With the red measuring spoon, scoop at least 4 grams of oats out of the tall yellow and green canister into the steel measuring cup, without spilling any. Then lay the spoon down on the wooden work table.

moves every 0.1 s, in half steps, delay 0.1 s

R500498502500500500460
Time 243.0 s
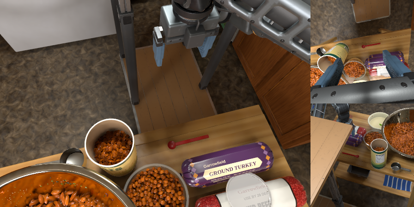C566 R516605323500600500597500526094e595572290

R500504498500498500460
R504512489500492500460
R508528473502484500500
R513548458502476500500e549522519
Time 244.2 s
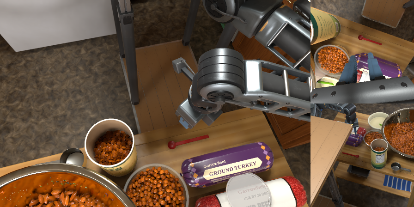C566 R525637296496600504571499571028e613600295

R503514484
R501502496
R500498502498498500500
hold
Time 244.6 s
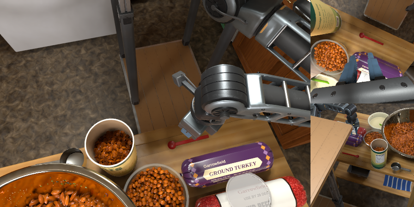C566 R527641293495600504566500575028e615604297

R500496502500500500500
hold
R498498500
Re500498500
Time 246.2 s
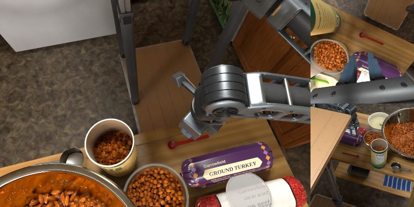C566 R527641293496600504566500575028e617598299

Re503486507
Re503488507
Re503488507
R500496500e503486507
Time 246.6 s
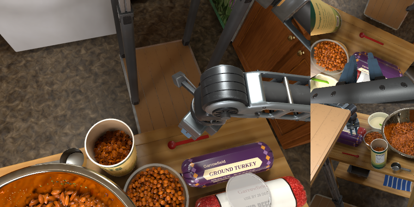C566 R527641293496600504566500575028e617595300

Re502486509
R498496502e502486509
Re500486508
hold
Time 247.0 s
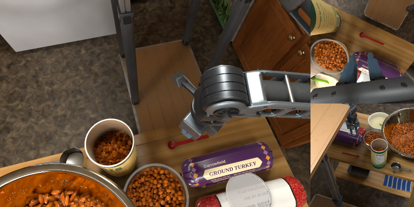C566 R526641292496600504566500575028e617591302

R500496502e501490504
R500494502e501492504
Re502492502
hold
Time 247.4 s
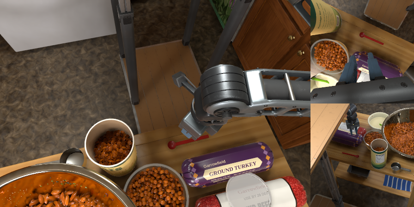C566 R527641293496600504566500575028e617589303

hold
hold
hold
Re496526507
Re493546513
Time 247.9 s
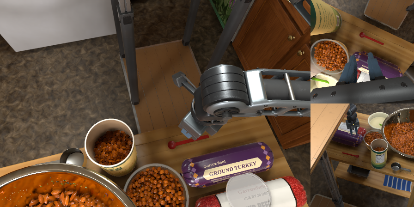C566 R527641292496600504566500575028e617589303

Re493546513
R502500502500498500500e495536513
R505508503500494500500e506514511
R511520506500486500500e517494514
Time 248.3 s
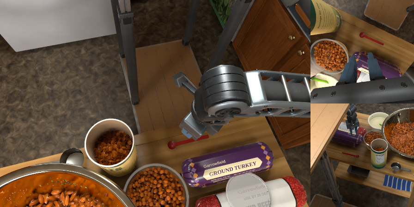C566 R527641293495600504565500576028e616598306

R518534512500476500500e528498524
R525548516502470502500
R529554517502466502500
R531556517502464502500e528554569
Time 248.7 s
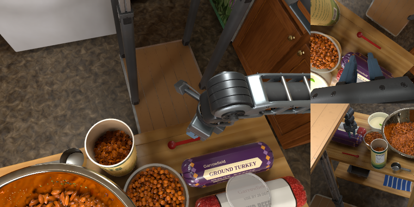C566 R532651295493600504549500587028e621600312

R531558517500464502500e518582590
R531558517500464502500e508590598
R531560517500464502500e509566592
R532562515500464502500e513542583
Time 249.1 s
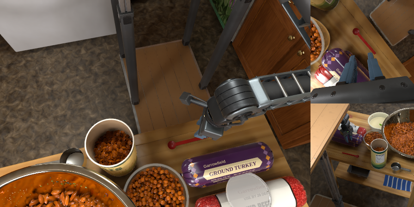C566 R539664299491600502524500597028e625616330

R531564517502464502500e512532578
R529566517502464502500e509528573
R526566514500468500500e506526569
R522562513500474500500
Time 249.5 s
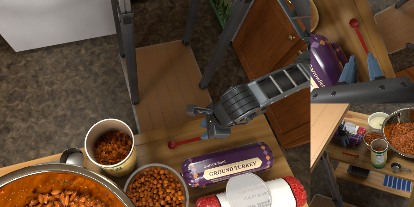C566 R545680302489599500496500600028e627624348

R516556510500478502500e507504536
R513552507500484502500
R511548506500488500500
R509544506500488500500
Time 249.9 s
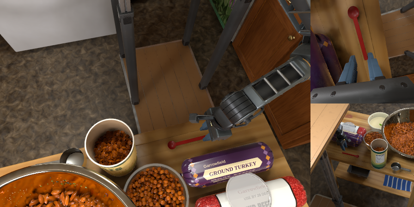C566 R549693304488599498481499598028e628627358

R505538503498490500500
R505528503498494500500
R503518503500496500500
R502510502
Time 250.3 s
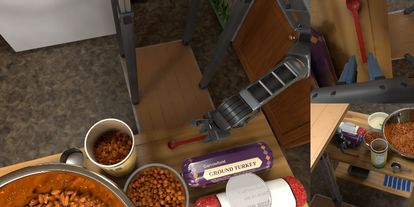C566 R551701305488599497475500597028e627629361

hold
hold
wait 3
R497494503
hold
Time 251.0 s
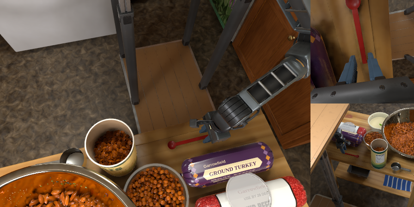C566 R551702305488599497475500597028e627629362

hold
hold
R498498502
R498502502
R497506503e494508507
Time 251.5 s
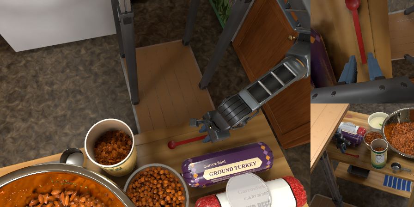C566 R550702305488599497475500597028e627629362

R497508505
R497506503
R500504502
R502504502
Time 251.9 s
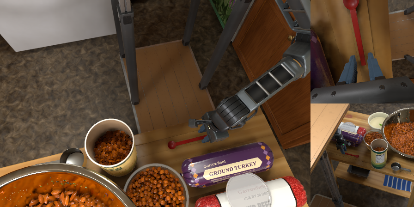C566 R550704306488599497475500597028e626630363

R503506503
R503506503
R503504503
R503504503
